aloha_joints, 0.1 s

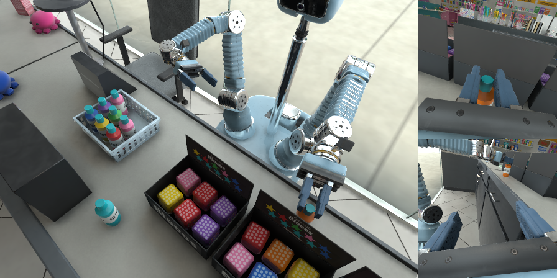R joints -2 -23 -15 118 61 88 60, 308 -170 957, 16 98 -7, 93 -13 36, 94. L joints 44 -24 36 109 99 -5 76, 520 343 1031, 96 26 -7, 26 -97 0, 27. Torso joints 249. Camera 833 324 1561, -46 -41 -79, -67 75 0
[0.773, -0.427, 0.624, 1.908, 1.726, -0.081, 1.322, 0.29, -0.032, -0.403, -0.256, 2.068, 1.057, 1.540, 1.041, 1.00, 0.249]

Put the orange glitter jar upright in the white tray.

[0.762, -0.424, 0.619, 1.906, 1.732, -0.087, 1.312, 0.00, -0.032, -0.403, -0.256, 2.068, 1.057, 1.539, 1.041, 1.00, 0.249]
